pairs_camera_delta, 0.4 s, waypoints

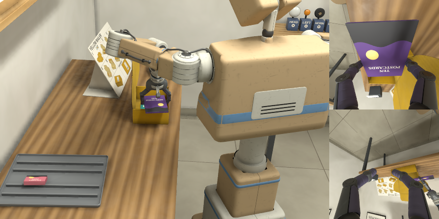R 431 -126 1975, -55 47 69, -58 38 -72, 36, tips 0 -26 146, 0 26 147. L -43 -36 1943, -8 64 76, -99 4 -14, 94, tips 0 55 147, 0 -55 147. Base. Camera 1048, 3 -87 -49

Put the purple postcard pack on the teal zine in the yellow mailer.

R: position x=+1 y=+0 z=+1 grip=+1 thumb thumb_x=+0 thumb_y=+0 thumb_z=+0 index index_x=+0 index_y=+0 index_z=+0 | L: position x=-16 y=-53 z=+138 rotation rx=+1.0 ry=+7.0 rz=+3.9 grip=-14 thumb thumb_x=+0 thumb_y=-15 thumb_z=+0 index index_x=+0 index_y=+22 index_z=+0 | base forward=+0 left=+0 turn_left=+0.0
